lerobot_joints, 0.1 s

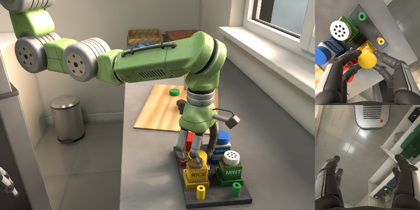R joints -23 -42 95 66 75 -165 8, 383 -68 137, 0 0 -100, 0 100 0, 126, tips 18 -74 147, 18 74 147, -18 74 147, -18 -74 147. L joints 23 2 76 28 49 -133 129, 524 386 100, 0 0 -100, 22 -98 0, 27, tips 19 21 146, 18 -21 146, -18 -20 146, -18 20 146. Torso joints 739. Base. Camera 869 -15 508, -69 56 -46, 64 77 -2
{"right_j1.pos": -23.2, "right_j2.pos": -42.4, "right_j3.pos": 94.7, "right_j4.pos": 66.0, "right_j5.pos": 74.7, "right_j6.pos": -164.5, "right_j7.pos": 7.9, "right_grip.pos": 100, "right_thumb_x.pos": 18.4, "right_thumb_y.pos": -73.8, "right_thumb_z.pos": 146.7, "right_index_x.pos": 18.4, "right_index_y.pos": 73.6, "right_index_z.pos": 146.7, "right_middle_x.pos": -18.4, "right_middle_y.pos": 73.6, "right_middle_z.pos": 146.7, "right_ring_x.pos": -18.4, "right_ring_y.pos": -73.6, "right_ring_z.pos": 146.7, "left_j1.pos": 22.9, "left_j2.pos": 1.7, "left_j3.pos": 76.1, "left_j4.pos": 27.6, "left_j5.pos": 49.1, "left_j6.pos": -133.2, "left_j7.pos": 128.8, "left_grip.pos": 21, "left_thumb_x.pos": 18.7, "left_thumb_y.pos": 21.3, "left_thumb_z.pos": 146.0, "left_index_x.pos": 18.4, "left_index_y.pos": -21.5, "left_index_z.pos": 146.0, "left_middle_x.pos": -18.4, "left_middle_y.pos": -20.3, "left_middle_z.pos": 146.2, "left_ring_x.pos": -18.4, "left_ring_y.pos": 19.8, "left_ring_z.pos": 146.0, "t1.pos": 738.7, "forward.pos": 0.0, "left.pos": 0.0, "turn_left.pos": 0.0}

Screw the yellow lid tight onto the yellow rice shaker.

{"right_j1.pos": -23.1, "right_j2.pos": -42.5, "right_j3.pos": 95.4, "right_j4.pos": 65.4, "right_j5.pos": 74.9, "right_j6.pos": -164.8, "right_j7.pos": 8.1, "right_grip.pos": 100, "right_thumb_x.pos": 18.4, "right_thumb_y.pos": -73.8, "right_thumb_z.pos": 146.7, "right_index_x.pos": 18.4, "right_index_y.pos": 73.6, "right_index_z.pos": 146.7, "right_middle_x.pos": -18.4, "right_middle_y.pos": 73.6, "right_middle_z.pos": 146.7, "right_ring_x.pos": -18.4, "right_ring_y.pos": -73.6, "right_ring_z.pos": 146.7, "left_j1.pos": 22.9, "left_j2.pos": 2.3, "left_j3.pos": 73.1, "left_j4.pos": 31.5, "left_j5.pos": 51.0, "left_j6.pos": -136.0, "left_j7.pos": 104.2, "left_grip.pos": 9, "left_thumb_x.pos": 17.7, "left_thumb_y.pos": 11.3, "left_thumb_z.pos": 143.0, "left_index_x.pos": 19.4, "left_index_y.pos": -7.5, "left_index_z.pos": 141.0, "left_middle_x.pos": -17.4, "left_middle_y.pos": -5.3, "left_middle_z.pos": 141.2, "left_ring_x.pos": -17.4, "left_ring_y.pos": 6.8, "left_ring_z.pos": 142.0, "t1.pos": 736.7, "forward.pos": 0.0, "left.pos": -0.1, "turn_left.pos": 0.0}
